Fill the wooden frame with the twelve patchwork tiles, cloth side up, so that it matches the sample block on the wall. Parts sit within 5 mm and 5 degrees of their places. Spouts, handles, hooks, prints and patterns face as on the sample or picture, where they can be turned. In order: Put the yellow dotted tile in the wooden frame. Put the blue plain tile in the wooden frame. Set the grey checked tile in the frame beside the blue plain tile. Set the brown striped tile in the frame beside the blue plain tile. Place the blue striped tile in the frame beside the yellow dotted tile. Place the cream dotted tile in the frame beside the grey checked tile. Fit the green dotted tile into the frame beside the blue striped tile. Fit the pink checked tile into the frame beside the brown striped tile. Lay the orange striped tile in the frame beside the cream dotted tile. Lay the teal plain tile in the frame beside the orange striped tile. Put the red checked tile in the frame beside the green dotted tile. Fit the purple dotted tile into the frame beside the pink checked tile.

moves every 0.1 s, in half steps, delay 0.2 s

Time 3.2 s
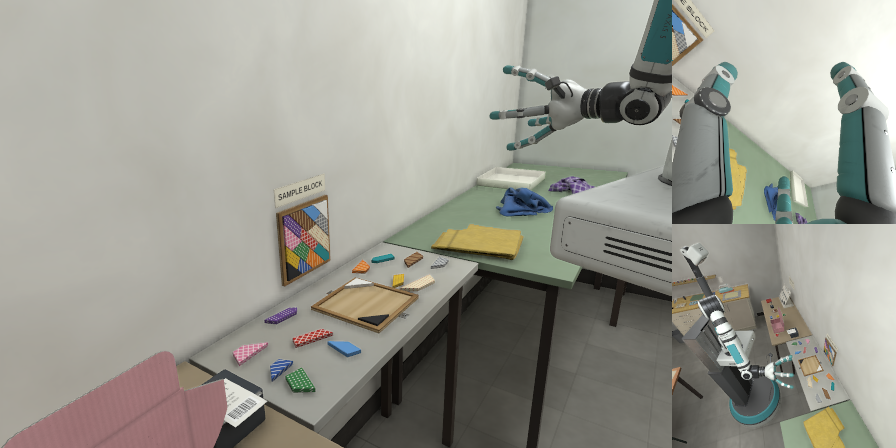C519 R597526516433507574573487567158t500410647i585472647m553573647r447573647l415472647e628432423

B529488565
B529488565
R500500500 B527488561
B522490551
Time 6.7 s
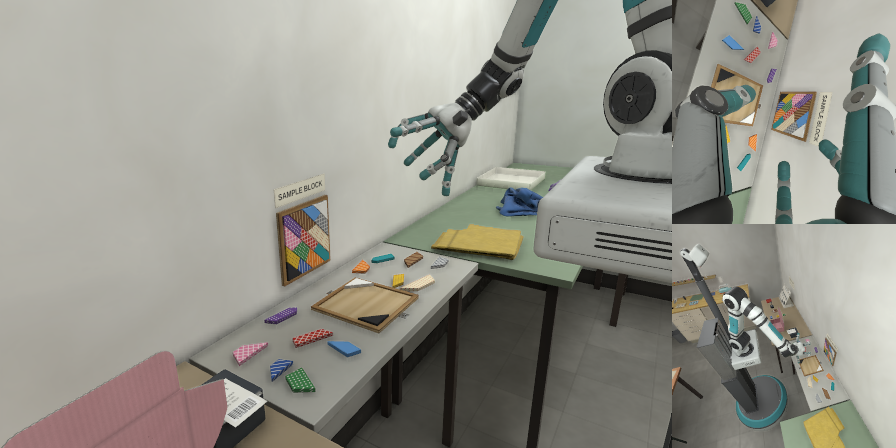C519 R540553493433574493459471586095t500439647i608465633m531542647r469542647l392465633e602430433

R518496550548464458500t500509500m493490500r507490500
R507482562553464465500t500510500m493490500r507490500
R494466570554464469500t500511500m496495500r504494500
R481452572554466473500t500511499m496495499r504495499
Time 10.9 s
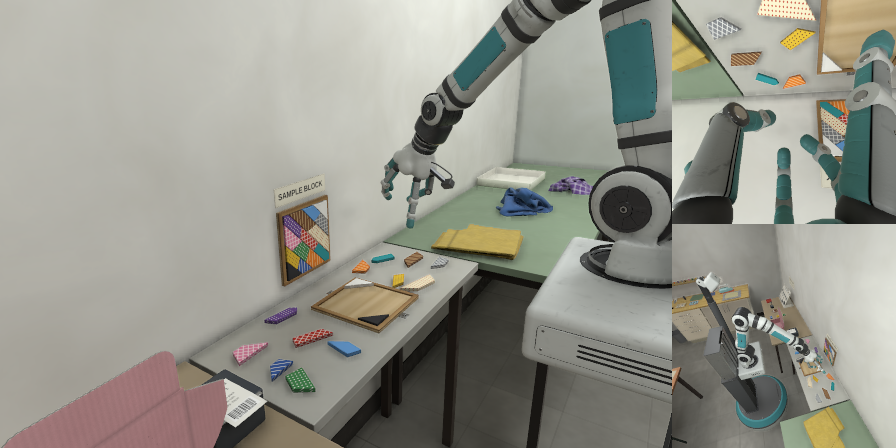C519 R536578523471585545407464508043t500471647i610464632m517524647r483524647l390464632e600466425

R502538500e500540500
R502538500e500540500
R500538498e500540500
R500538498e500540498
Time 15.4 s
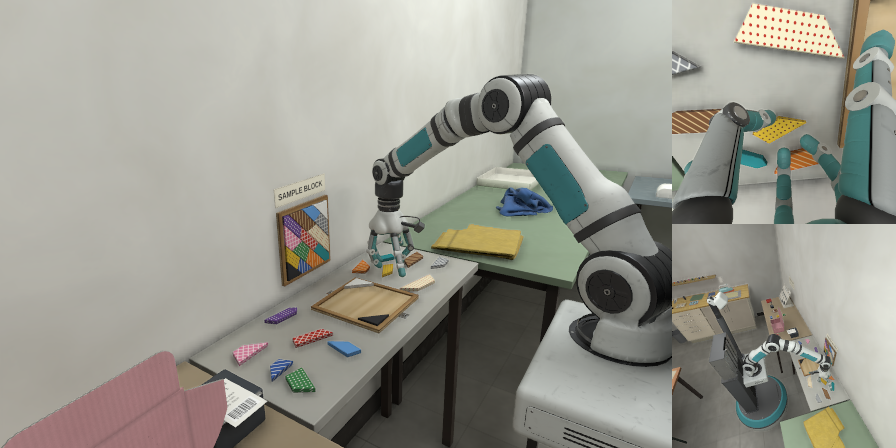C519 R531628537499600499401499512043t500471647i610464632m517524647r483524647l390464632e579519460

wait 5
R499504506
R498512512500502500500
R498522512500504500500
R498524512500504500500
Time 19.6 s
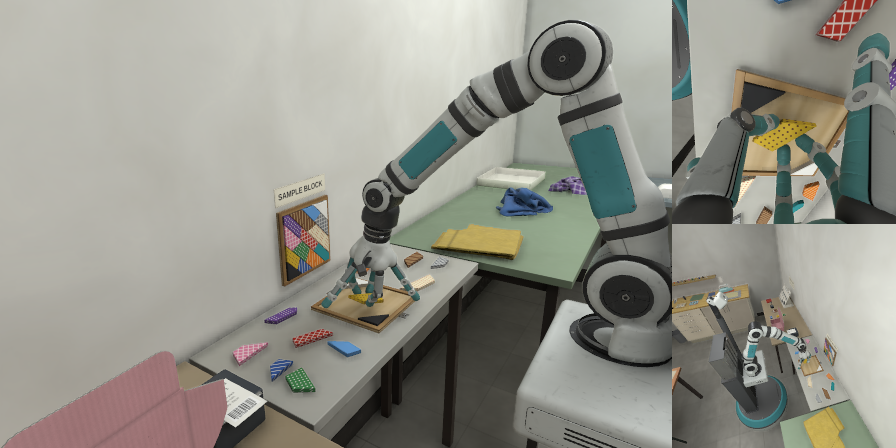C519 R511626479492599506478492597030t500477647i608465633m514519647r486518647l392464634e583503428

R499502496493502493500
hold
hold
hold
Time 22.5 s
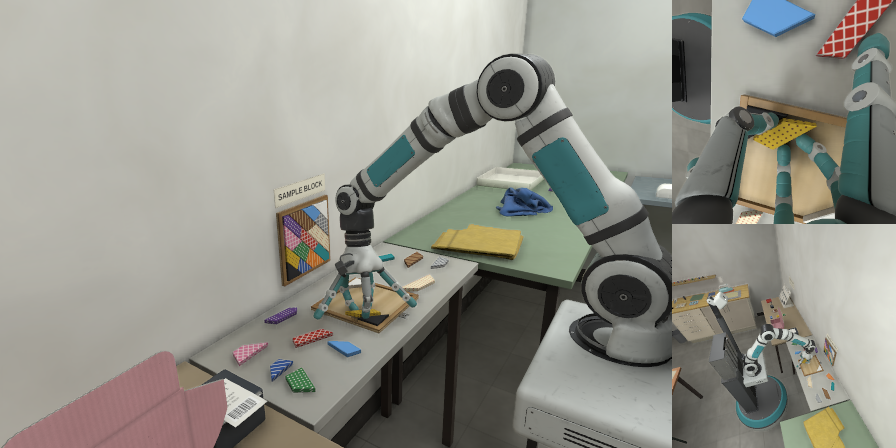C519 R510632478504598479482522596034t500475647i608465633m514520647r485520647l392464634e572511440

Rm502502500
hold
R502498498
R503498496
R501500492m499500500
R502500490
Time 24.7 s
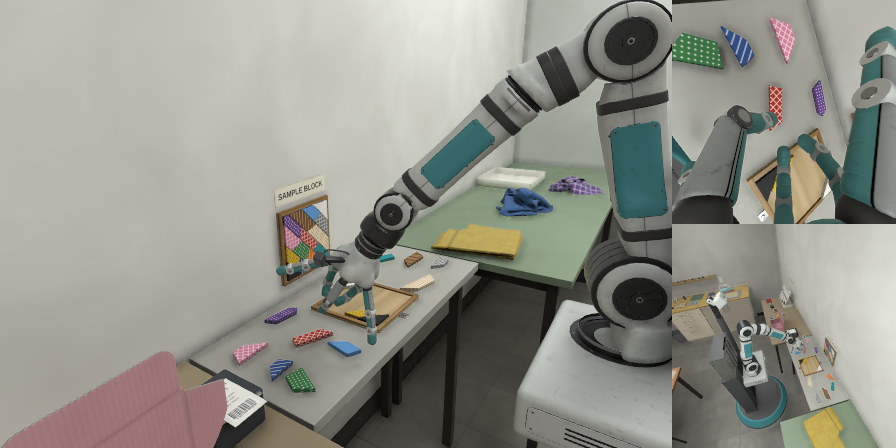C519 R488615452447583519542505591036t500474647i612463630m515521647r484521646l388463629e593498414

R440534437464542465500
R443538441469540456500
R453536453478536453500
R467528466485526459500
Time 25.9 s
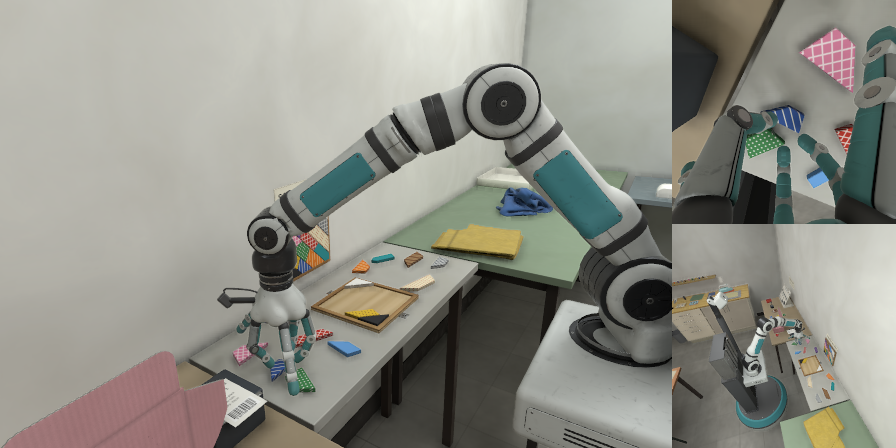C519 R469629431500600501583500555036t500474647i612464629m515521647r484521646l388463629e557515417

hold
hold
R513490504502496513500t500497499m502502500r499502500
R528480511506490525500m502503500r498503500
R555472522510482536500
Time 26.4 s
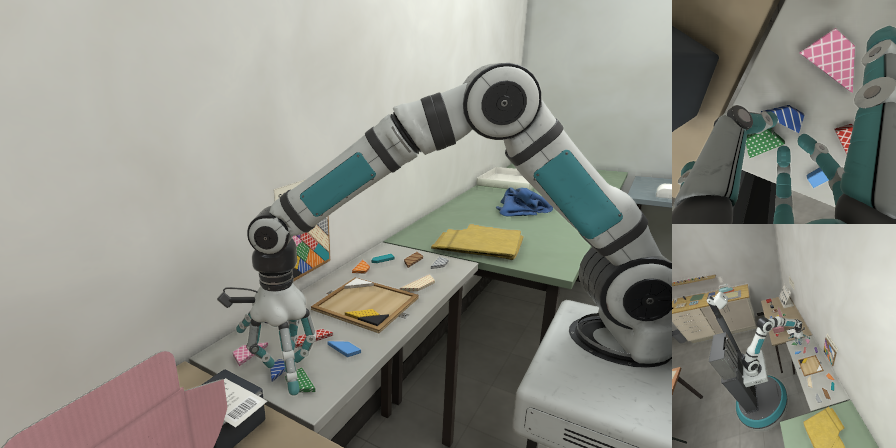C519 R470628431496600502583502556037t500473647i612464629m516521647r484521646l388463629e559513417

R574474531511476539500t500499500
R583482537512472524500
R582496539509472504500
R578510538504472478500
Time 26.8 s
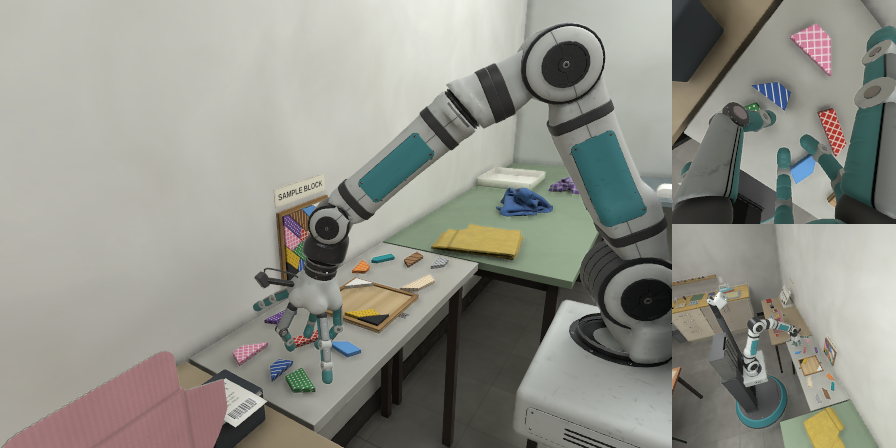C519 R484623438471596507569516570043t500471646i613464629m517524647r483524646l388463629e580501415

R573520537499474461500
R552520530493480460500
R531516518491488468500
R515508507495494481500
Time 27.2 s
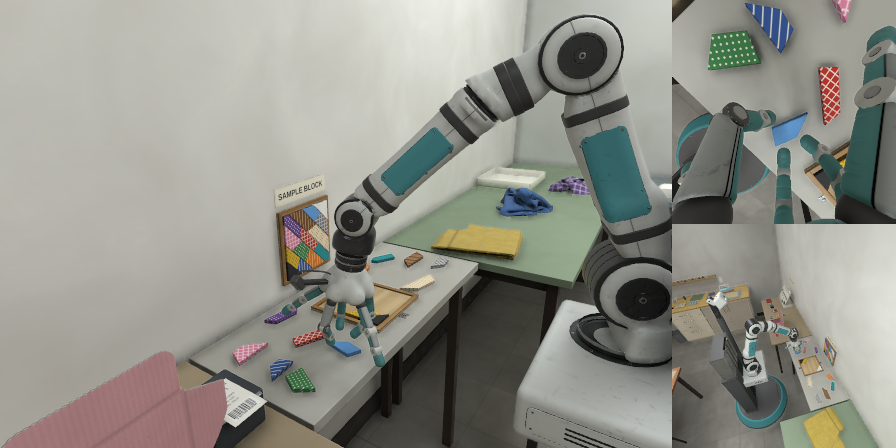C519 R499627445491600502557503582043t500471646i613464629m517524647r483524646l388463629e581502418

hold
R502498500
hold
hold
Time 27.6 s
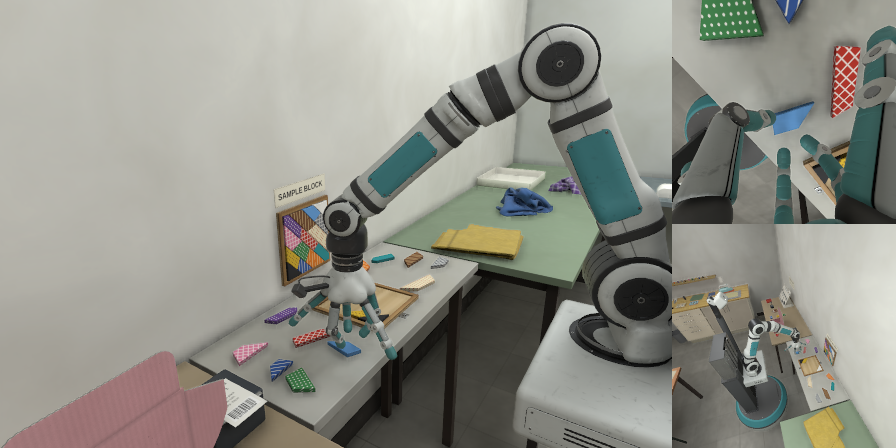C519 R501628446500600500554501584043t500471646i613464629m517524647r483524646l388463629e577503420

hold
hold
R502500500
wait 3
R497504504500502500500
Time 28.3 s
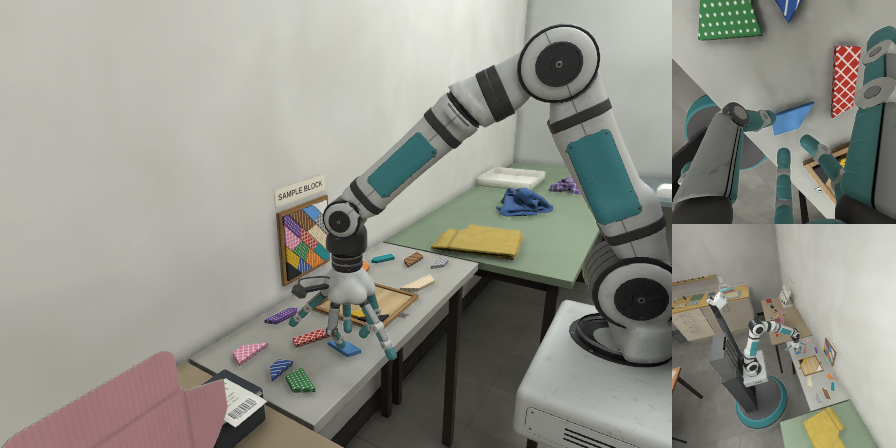C519 R501628446500600500555500584043t500471646i613464629m517524647r483524646l388463629e577503420

R493512505500504500500
R493520507502504500500
R495522507502504500500
R497520504
R500514502
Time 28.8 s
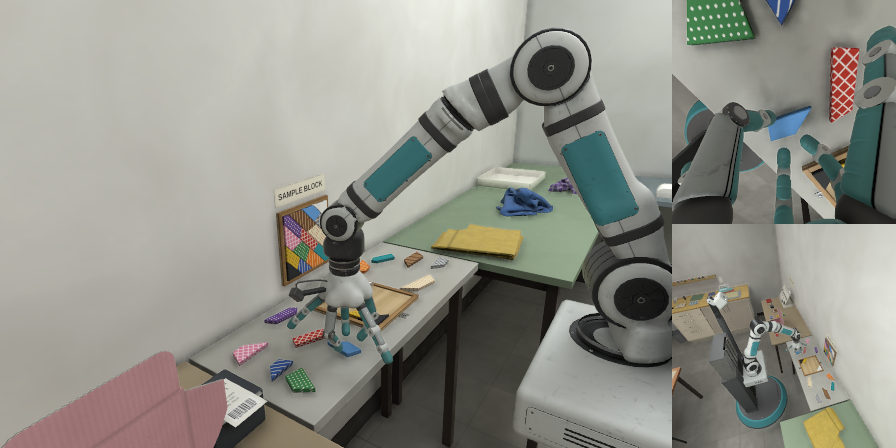C519 R499632447500600500557500582043t500471646i613464629m517524647r483524646l388463629e573505421

R502506500
hold
hold
Rt500501500m499499500r501499500
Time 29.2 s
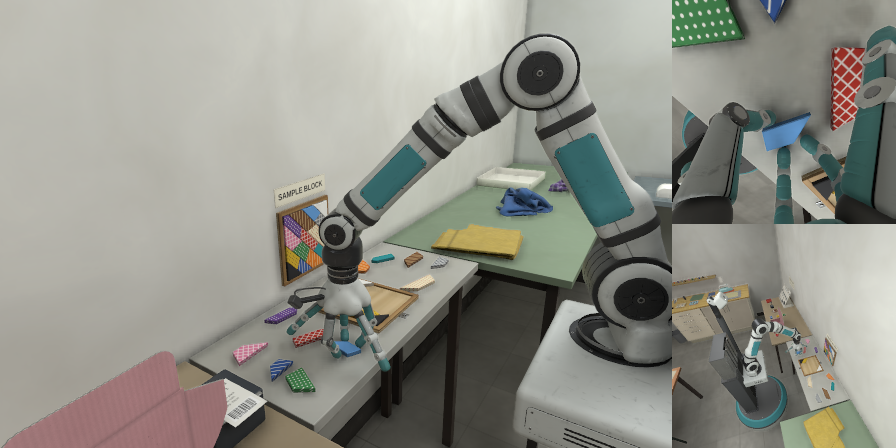C519 R499635447500600500557500582043t500471646i613464629m517524647r483524646l388463629e572506422

Rt500504500m497496500r503496500
hold
Rt500504500m497496500r503496500
R502500500t500504500m497496500r503496500
Rt500504500m497496500r503496500
Rt500502500m497496500r503496500
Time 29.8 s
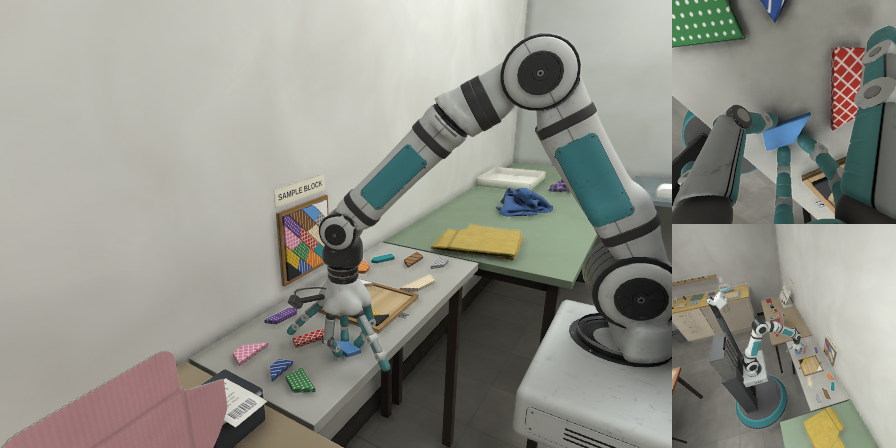C519 R499635447500600501557500582033t500475646i613464629m514520647r485520647l388463629e572506422

Rm499499499r501499499
R502498500t500503498i497501503m499498498r502498498l503501503
R502488500i495502505l505502505
R502472500i494502505r501498499l506502505
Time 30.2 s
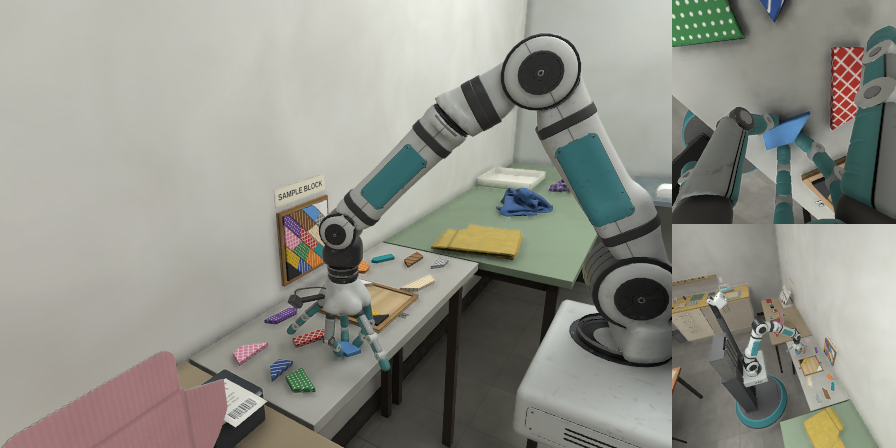C519 R499634447500600501557499582031t500476647i612464630m513518647r486519647l388463630e572506422

R502454502501500504500i497501503l503501502
R503444507504496511500
R507446519510490524500i498500501l502501502
R509452538518482536500i500499500
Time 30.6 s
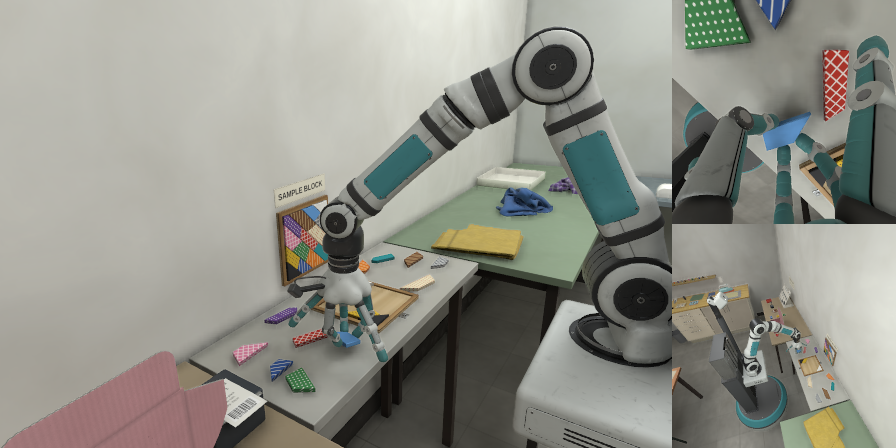C519 R499626448496600502556501583030t500476646i608465634m514518646r486519647l393465634e579502420

R510456559527472541500
R509460575535464541500i499501501l501500500
R510468583541464532500i500501500l499500499
R509478587543464522500
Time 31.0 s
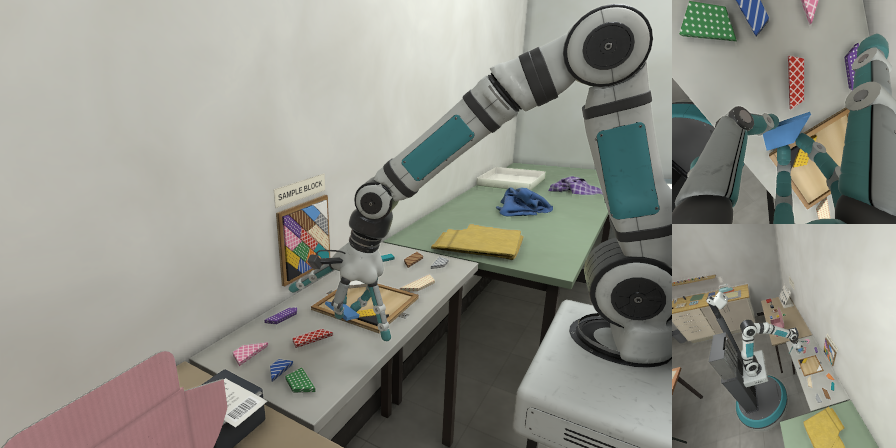C519 R499616460466592517538497592030t500476646i607465634m514518646r486519647l395466636e595497416

R507490589539464507500i500500499l501500500
R506502590532466491500i498500501m498499500
R504516590521468475500
R505526588509468461500
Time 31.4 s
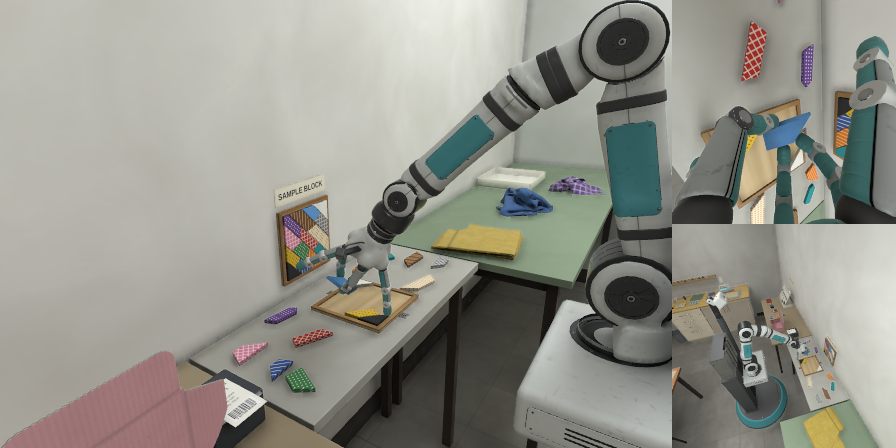C519 R500613480453583530513473595030t500476646i606466635m514518646r486519647l396466636e596497418

R504534590496464453500
R503538588487464449500
R502540578480468452500
R501536561475472459500
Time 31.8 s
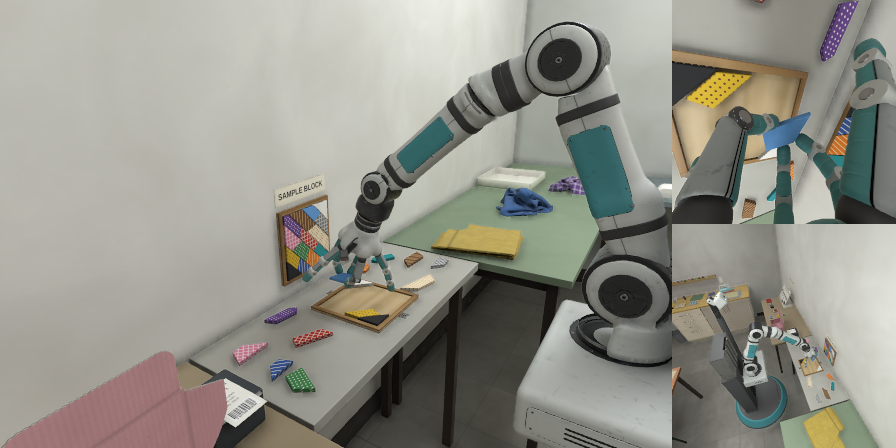C519 R502621500477595519477476594030t500476646i605466636m513519647r486518647l396466636e581505433

R501526539479482470500
R501516518485492481500i499501501m499498499
R501506506494498491500
R502500500498500498500
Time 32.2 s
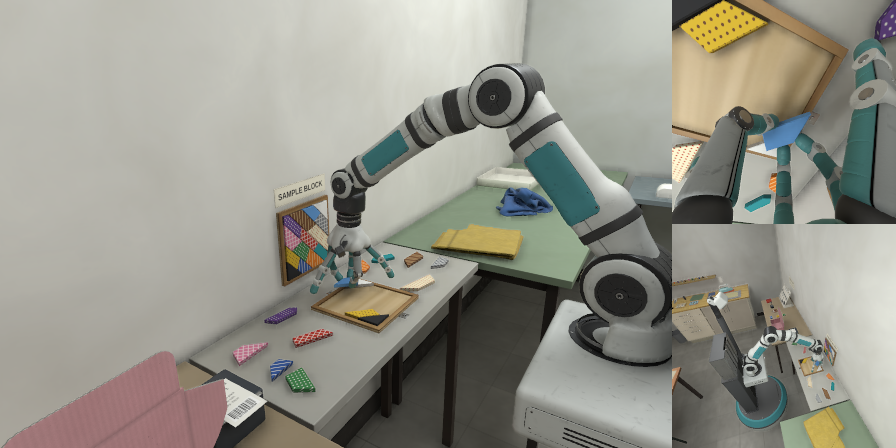C519 R502628509499600501460499592030t500476646i605466636m513519647r486519647l396466636e569516447

hold
hold
R500500500506500501500
R500502498514500502500
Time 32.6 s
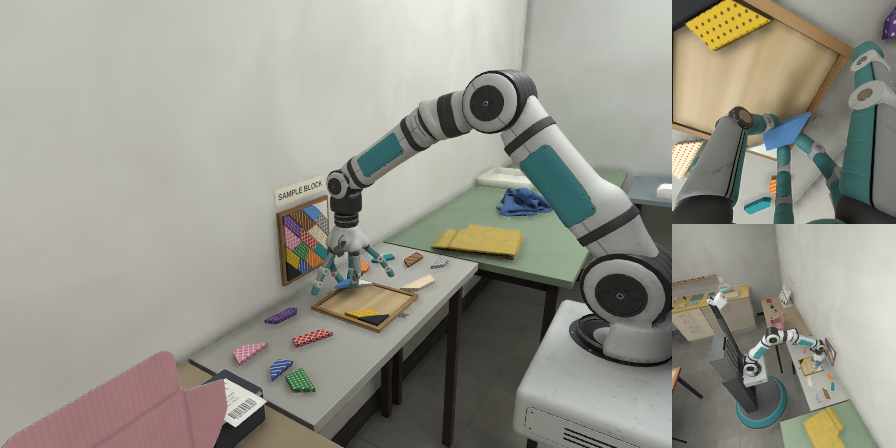C519 R502628509500600500460500592030t500476646i604467636m513519647r486518647l396466636e568517448

R501506494520500504500
R501508494522500504500
R501508496516500503500
R501508496509500504500
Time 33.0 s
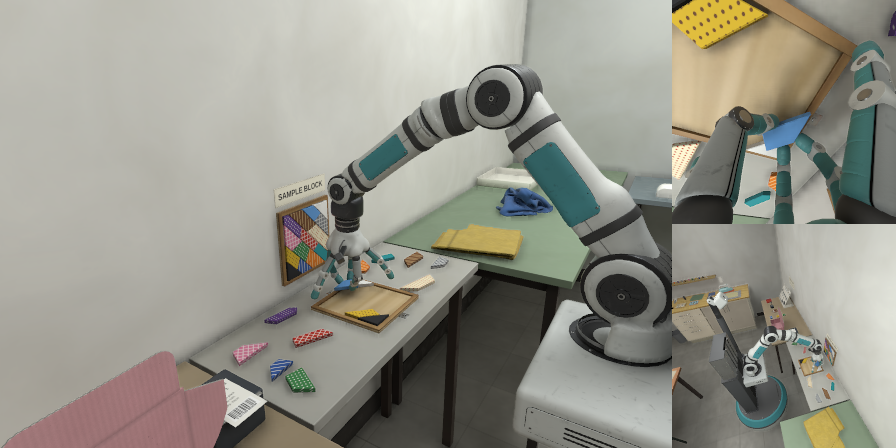C519 R502630508498599513460487591030t500476646i604467637m513519647r486519647l396466636e569514444

R502506498
R502502500
R502500500
hold
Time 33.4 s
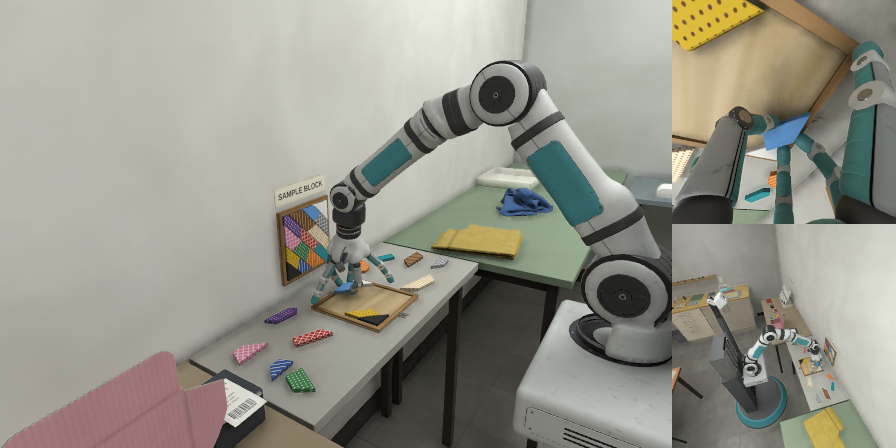C519 R502631508497598518460483590030t500476646i604467637m513519647r486518647l396466636e570514443

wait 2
Rt500501500m500499500r501499500
Rt500499500m500499500r500499500
Rm500501500r500501500
Rm500501500r499501500
Rt500499500m501502500
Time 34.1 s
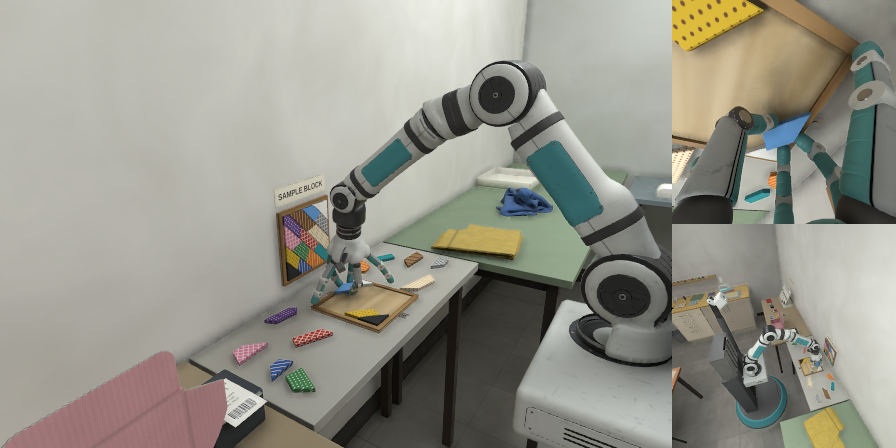C519 R502631508497598517460483590032t500475647i604467637m514519647r486519647l396466636e570514443

Rr499501500
Ri501500500r499501500
Ri505498496m501502500r499502500l495499497
R502498502i506498495l494498496
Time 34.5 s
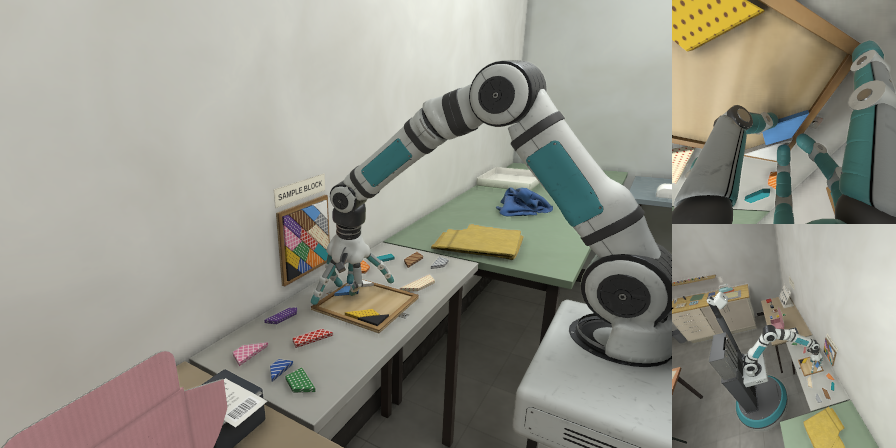C519 R502631508497598517460483590035t500474647i604466636m514520647r485520647l396466636e570514443

Rm501501500l494498495
R501500504i502499498l496499496
R501500506l497499497
R501498508t500499500
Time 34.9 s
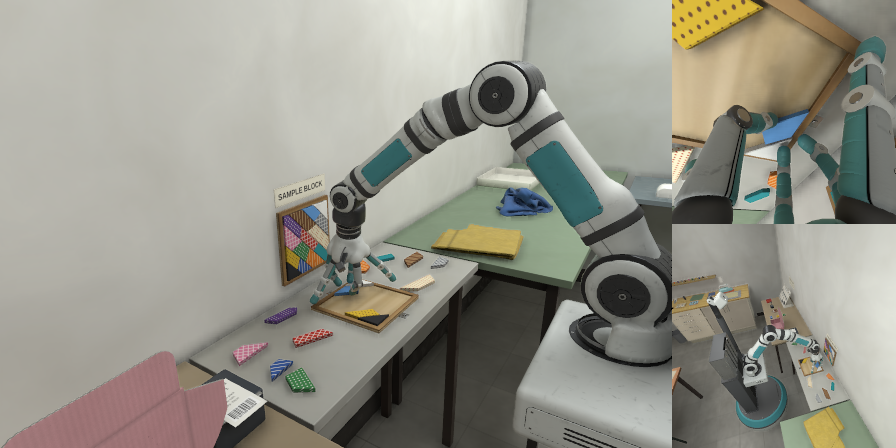C519 R502631509497598517460483590037t500474647i607466635m515522647r484522647l390464631e570514443

R501498506i503499497
R501494504
R502486500498500500500
R502476498492498499500i505498496
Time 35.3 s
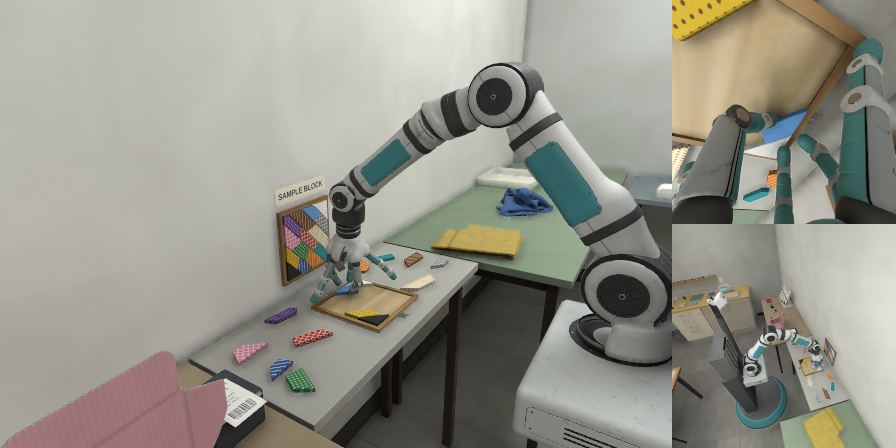C519 R502631510497598517460483590038t500473647i605466636m515522647r484522647l388464629e569514444

R505470497487494502500t500501500
R512470488491480506500l499500500
R523474476502458513500i504499497
R531480461516436513500i504499496
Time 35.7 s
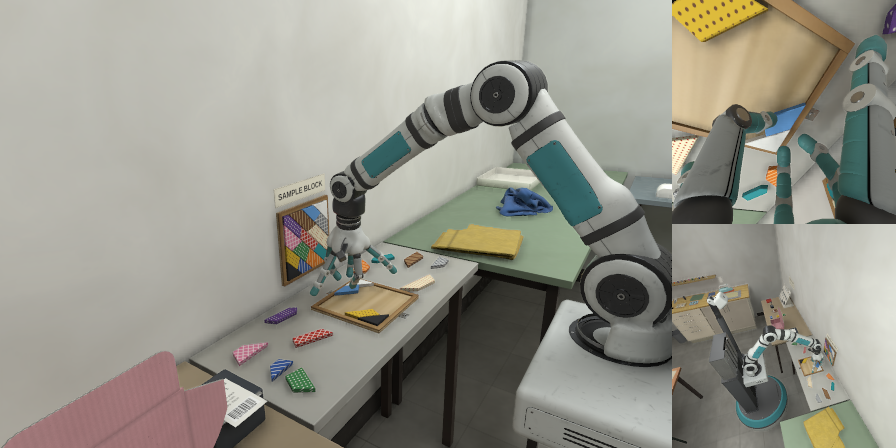C519 R503626508494599511454488588037t500474647i608465633m515522647r484522647l387463629e572512443

R539482450528422511500
R542488445530414505500i503499497
R542494445525412494500
R540500448517414483500
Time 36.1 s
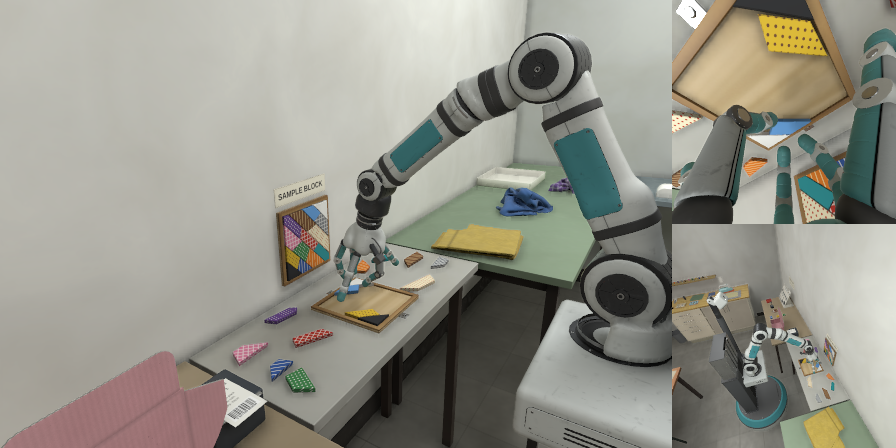C519 R510622498478596520416471546037t500474647i612464630m515522647r484522647l387464629e585502431

R540504448507414471500
R537506452496416465500
R534508455488422465500
R524510466485438471500
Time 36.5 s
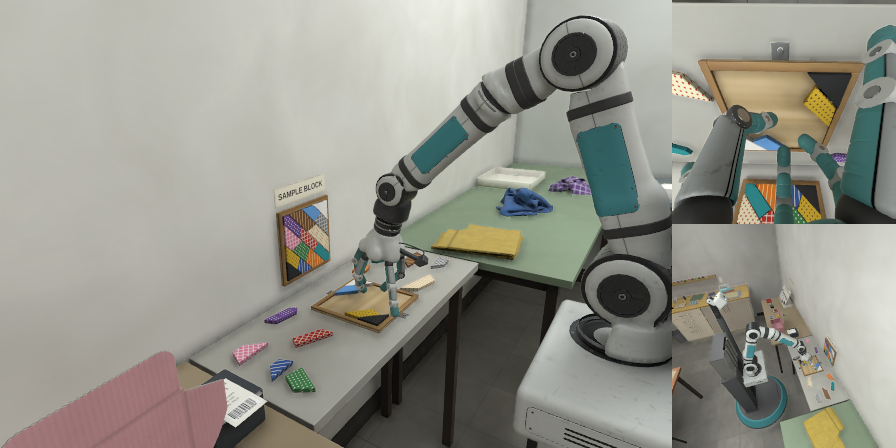C519 R519623487485598513402487483037t500474647i613463629m515522647r484522647l387464629e590500426

R514506480485462479500
R508504491490484488500
R504500499497496495500
hold
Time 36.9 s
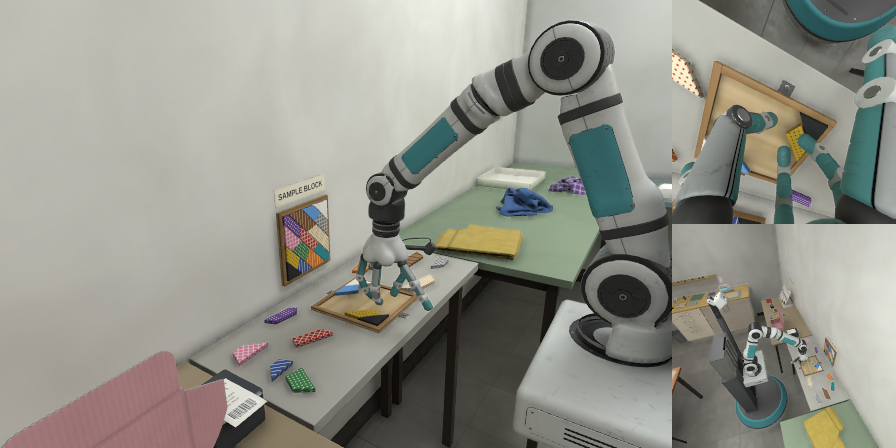C519 R522625481499600500412499453037t500474647i613463629m515522647r484522647l387464629e586502429

R502498500500500500500
hold
R502502500501500496500t500504500m497496499r503496499
R502504500503500492500t500507500m496495499r504495499
R500508500506500487500t500505500
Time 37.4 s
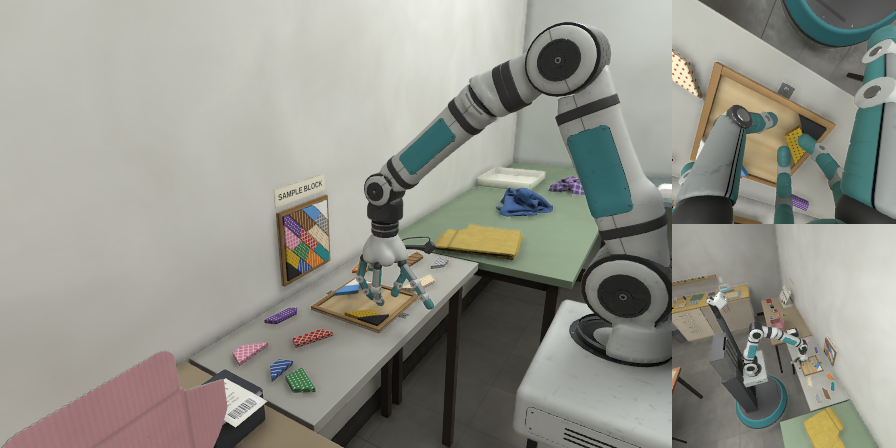C519 R523625481500600500412500453037t500474647i613463629m515522647r484522647l387464629e585502429

R500514500509500483500t500505500m497496500r503496500
R500518500509500483500t500505500m498496500r502497500
R500518498506500489500t500504500m498496500r502496500
R500516498505500495500t500502499i499500501m499498499r501498499l501500501
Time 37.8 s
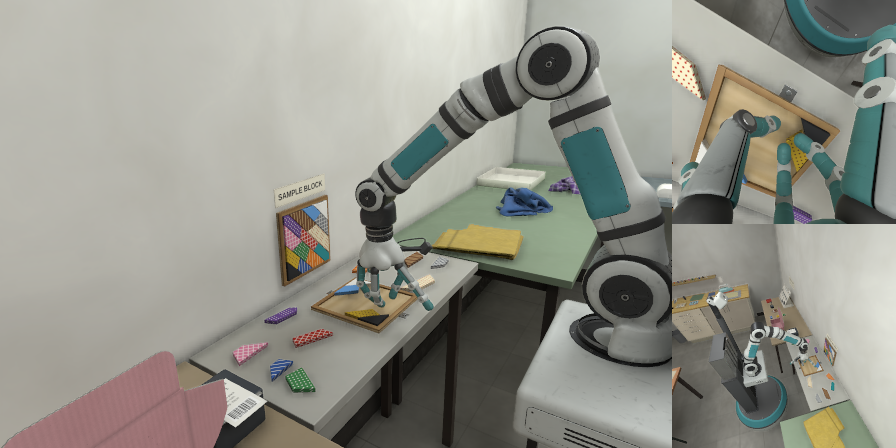C519 R523628481511599505413512453024t500481647i613463629m511516647r488516646l387464629e580504430

R502512500502500498500t500503499i496501504m498498499r502498499l503501503
R502506500t500501500i500500501m499499500r501499500l500499500
Rt500502500i499501501m499499500r501499500l501500500
R498500498t500501500i499500501l501500501
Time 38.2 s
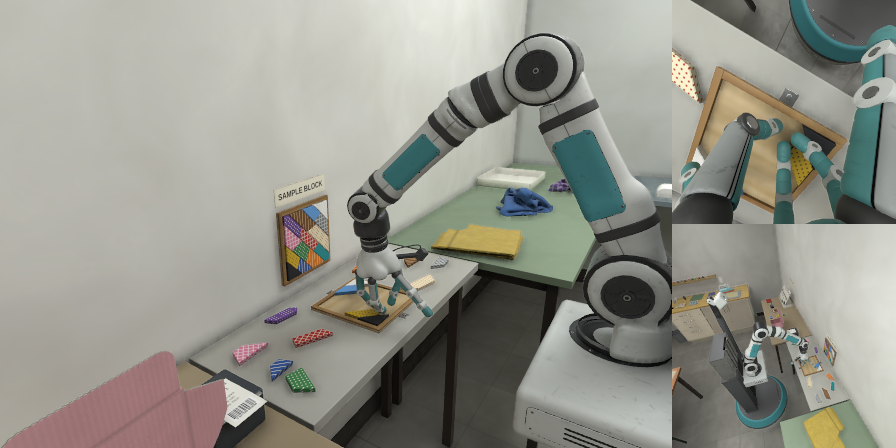C519 R523631481515599508413517453016t500485646i611464631m510513646r490514646l388464630e578505431

R497498495t500499500i502499498r500500501l498500498
R495498495m500500501
R494498497i503499497
R496498497
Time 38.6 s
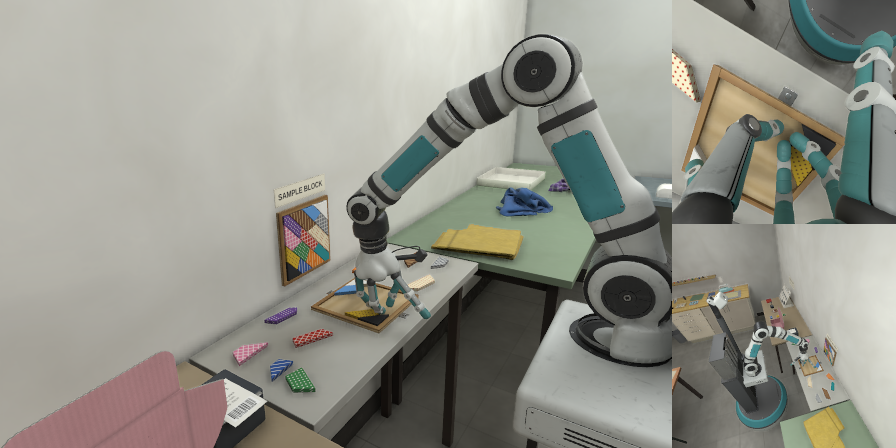C519 R522631481515599508413517453015t500485646i611464631m509513646r490513646l390464632e578505431

R498498498
hold
hold
hold
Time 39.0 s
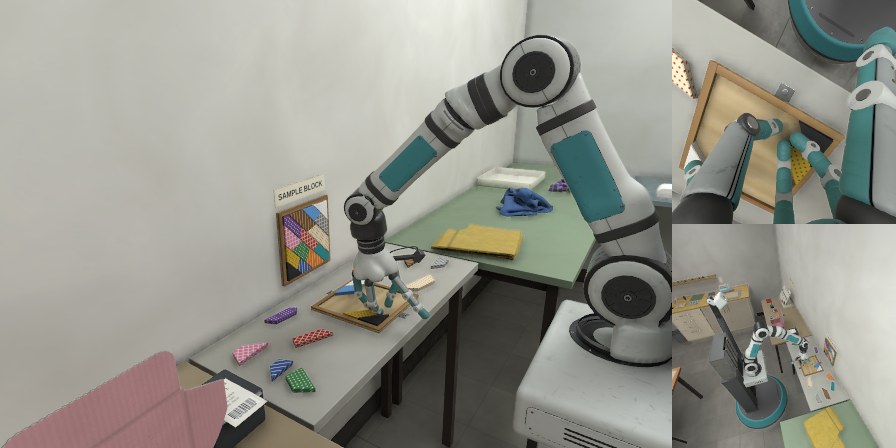C519 R521631480515599508413517453016t500484646i611464631m509513647r490513647l389464631e577505431

hold
R504496503
R506486503500500502500
R506476503499500506500
R511466508500502520500
R517460517504506535500
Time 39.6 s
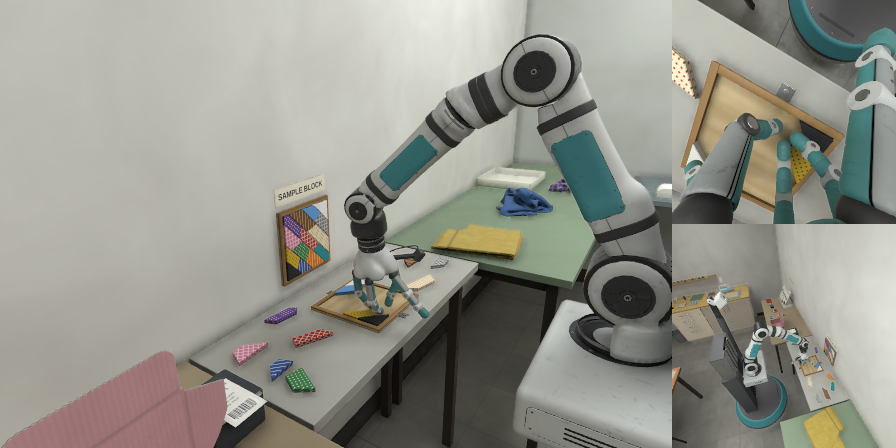C519 R521629481514599508413516453016t500484646i611464631m509513647r490513647l389464631e579504430

R532456536514514545500
R547458555522522549500
R560460574528530546500
R568464587532536538500
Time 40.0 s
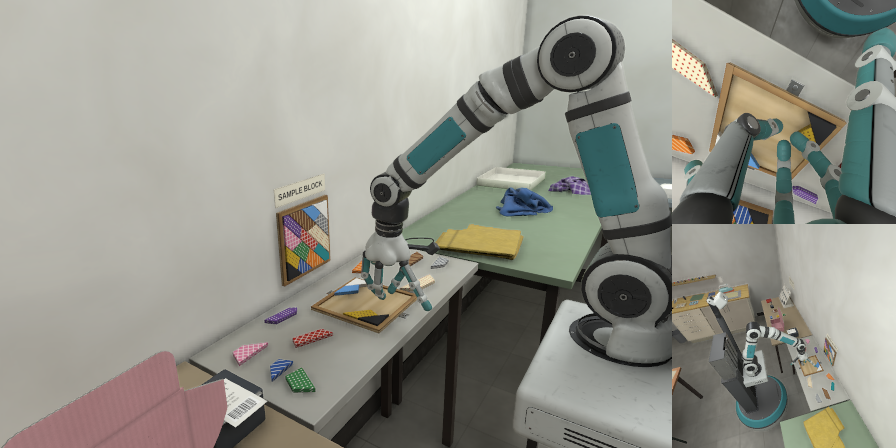C519 R525621487487598515408494460016t500484646i611464631m509513647r490513647l389464631e597498422

R569472592529538532500
R569480593522540524500
R570494596510540514500
R568506597497540508500
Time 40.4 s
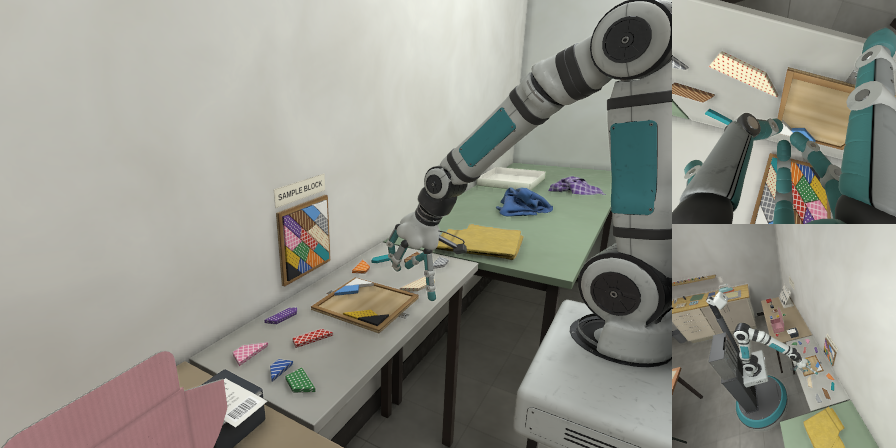C519 R539614506469586541405474482016t500484646i611464631m509513647r490513647l389464631e605496416

R568518599482540499500
R567528601469538492500
R566536599459538489500
R561540592453536488500
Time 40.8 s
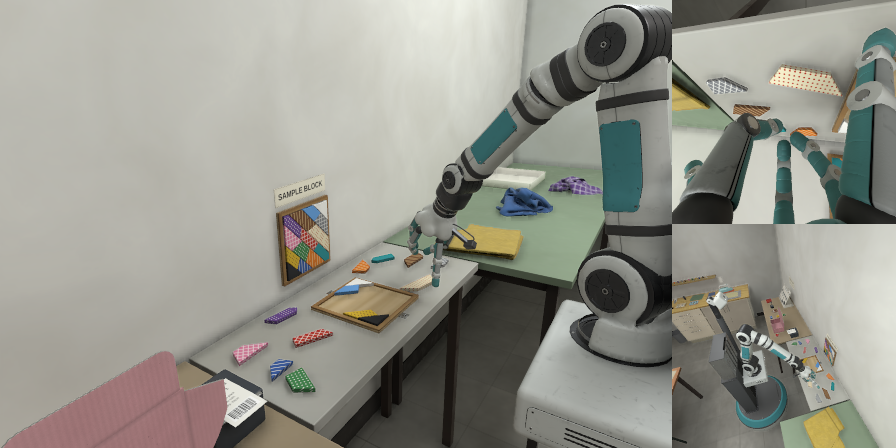C519 R555616528479588543405471513016t500484646i611464631m509513647r490513647l389464631e601499431

R551538578454532486500
R542534562458526486500
R528524539467516490500
R513516519479508494500
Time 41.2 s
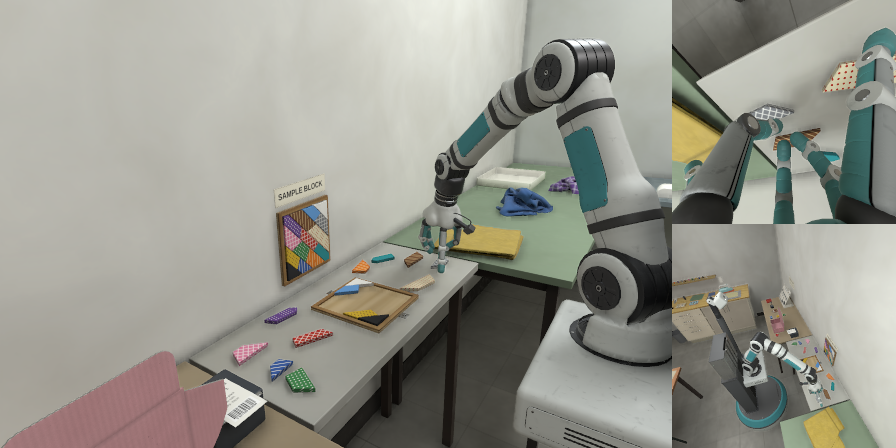C519 R567625546495599514411490544016t500484646i611464631m509513647r490513647l389464631e596512457

R503506505491502496500
R500500500
hold
hold
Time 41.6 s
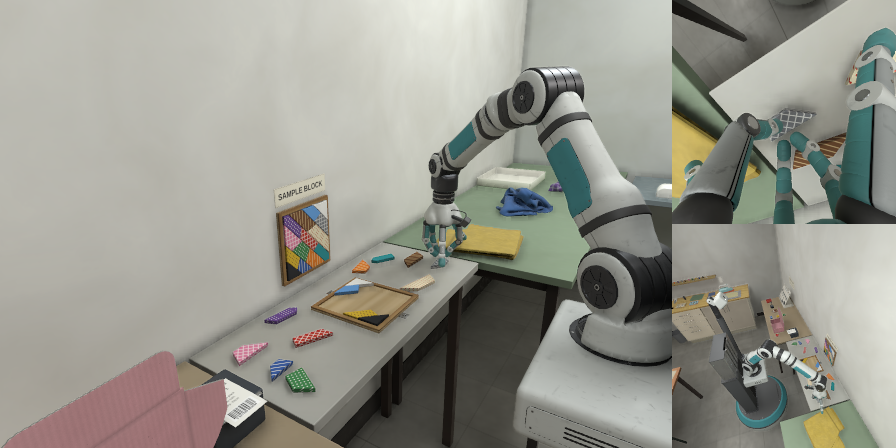C519 R570628550500600499413500550016t500484646i611464631m509513647r490513647l389464631e595517464

hold
hold
hold
R498498498
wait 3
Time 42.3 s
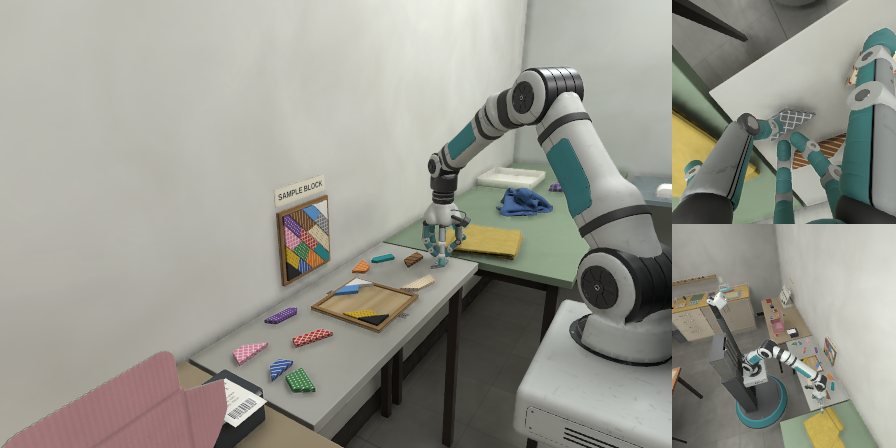C519 R570628550500600500413500549016t500484646i611464631m509513647r490513647l389464631e595517464

R502502498t500497500m502502499r499502499
R502506498500502500500t500493500m504505499r497505499
R500512498t500490500m506508500r495508500
R500516498t500489500m507510500r493509500
R500518498t500490500m506509500r493508500
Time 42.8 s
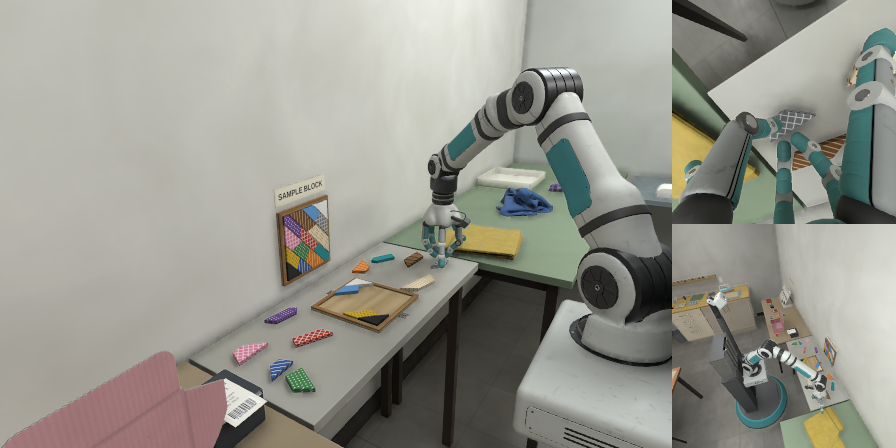C519 R570629550500600500414500550023t500480646i611464631m511515646r489516646l389464631e595517464

R502518498500502500500t500494500m504506500
R500514498
R500508498
R500504498l497498496
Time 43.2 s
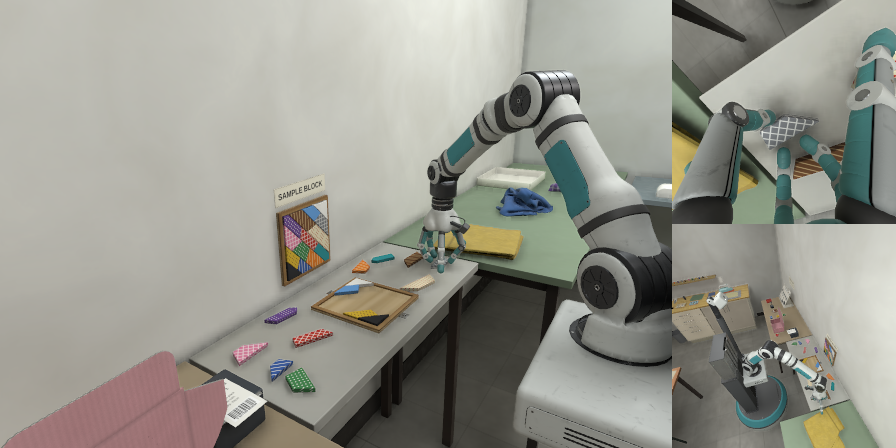C519 R570634549500600500414500551045t500469646i611464631m518525646r482524646l389464631e594519466

Rl496498496
Rl497499497
Rl497499497
hold
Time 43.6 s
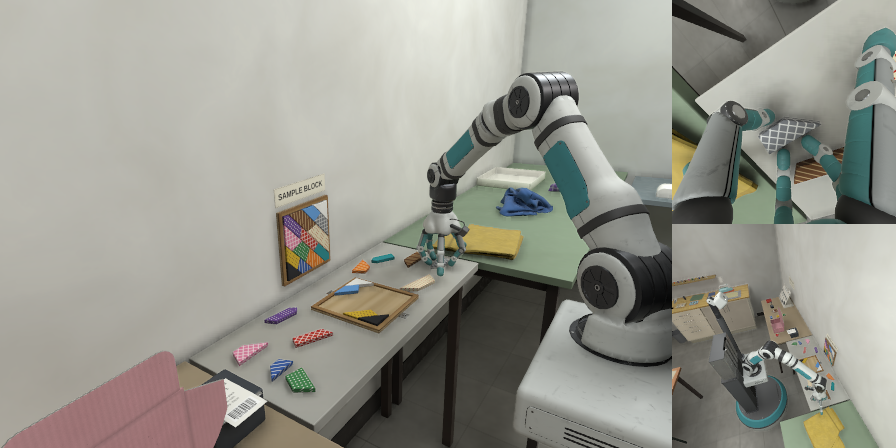C519 R570634549500600500414500551047t500469646i611464631m518525646r481525646l387463629e594519466

Rt500503500m499498500r502498500l501500500
Rt500504500m498497500r503497500l502501501
Rt500504500m498497500
Rt500504500m497497500r502497500l500500501
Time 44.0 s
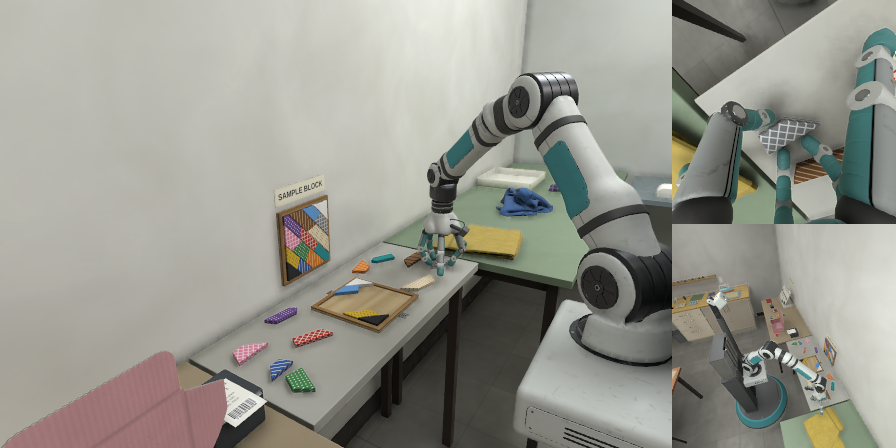C519 R570635549500600500414500551043t500471646i611464631m518524646r482524646l387463628e594519466

Rt500504500m497497500r502497500
Rt500504500m498496500r502497500
Rt500504500m498496500r502497500
Rt500499500m498496500r500501500
